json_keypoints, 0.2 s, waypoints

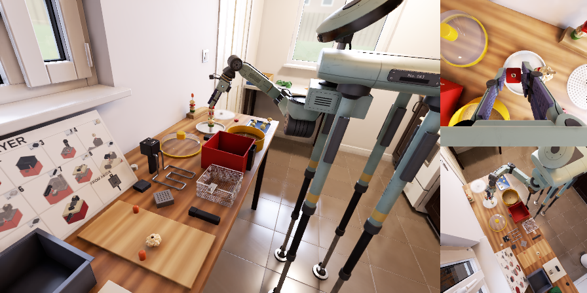R 696 -148 181, 41 14 -90, 33 -94 1, 31. Base. Camera 248 925 546, 29 -83 -48, -93 -37 7
{"arm": {"points": [647.1, -164.4, 288.9, 687.5, -124.0, 180.5, 704.3, -171.6, 180.7]}, "base": [0.0, 0.0, 0.000]}

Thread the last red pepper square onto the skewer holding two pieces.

{"arm": {"points": [646.8, -164.7, 260.7, 687.7, -125.3, 152.2, 703.9, -171.1, 152.6]}, "base": [0.1, 0.0, 0.000]}
